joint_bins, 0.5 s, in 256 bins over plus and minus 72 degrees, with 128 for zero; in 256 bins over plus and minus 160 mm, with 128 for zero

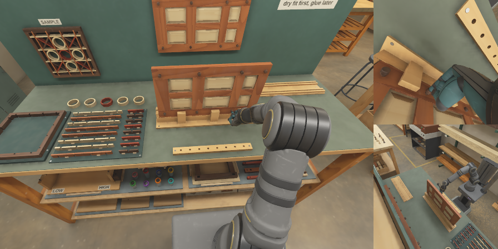R joints 21 27 0 107 69 28 112, 582 -117 924, 97 1 -24, -23 34 -91, 0, tips 17 37 67, 14 41 105, 5 37 62. Torso joints 522. Base. Head -5 48. Camera 16 152 1493, 67 -6 -74, -9 -100 0

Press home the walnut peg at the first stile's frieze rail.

129 127 129 131 130 128 125 0 128 128 128 128 128 128 128 128 128 128 128 128 128 128 128
